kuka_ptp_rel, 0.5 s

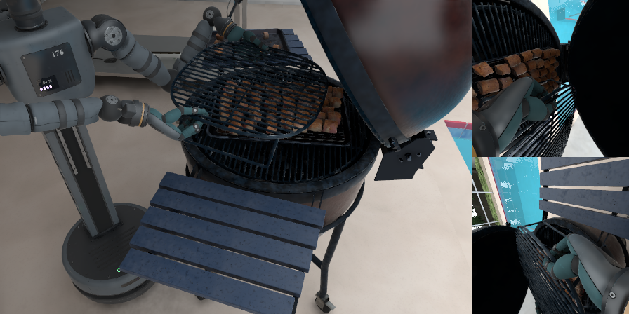R joints 98 7 -106 98 25 -26 -137, 454 244 219, 11 98 13, 56 5 -82, 0, tips 20 44 122, 21 54 126, 5 49 123, -12 47 122, -28 49 110. L joints 9 34 84 104 54 -97 100, 308 595 220, 99 -9 10, -13 -59 80, 0, tips 20 -48 121, 17 -56 125, 4 -49 124, -13 -48 122, -27 -50 109. Torso joints 732. Camera 1102 -167 789, -56 46 -69, 63 78 0

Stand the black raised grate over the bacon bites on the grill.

R: PTP_REL {A1 -3.39, A2 -14.80, A3 0.47, A4 -16.25, A5 9.78, A6 9.93, A7 -12.94}
L: PTP_REL {A1 -6.37, A2 3.00, A3 16.44, A4 -6.41, A5 -0.69, A6 -1.18, A7 -6.53}
L: SET_thumb({thumb_x -0.9, thumb_y -0.1, thumb_z 0.9})
L: SET_middle({middle_x 0.0, middle_y 1.1, middle_z -0.2})
SET_torso({t1 2.2})
